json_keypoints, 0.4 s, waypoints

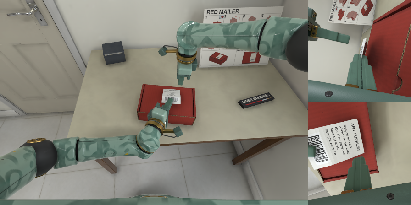R 565 -111 149, 0 0 -100, 99 -11 0, 0. L 482 -65 120, 89 -45 -13, -15 -1 -99, 0. Base. Head 0 55. Camera 129 0 619, 57 0 -82, 0 -100 0
{"right": {"points": [565.1, -110.7, 269.3, 555.3, -109.9, 149.3, 575.2, -112.0, 149.3]}, "left": {"points": [376.0, -11.5, 135.8, 480.7, -65.2, 110.3, 483.7, -65.0, 130.3]}, "base": [0.0, 0.0, 0.000], "head": [0.000, 0.959]}

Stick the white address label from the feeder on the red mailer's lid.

{"right": {"points": [565.0, -94.0, 251.3, 555.3, -93.1, 131.3, 575.2, -95.2, 131.4]}, "left": {"points": [371.1, -11.6, 115.5, 475.9, -65.3, 90.0, 478.9, -65.1, 110.0]}, "base": [0.2, -0.1, 0.000], "head": [0.003, 0.960]}
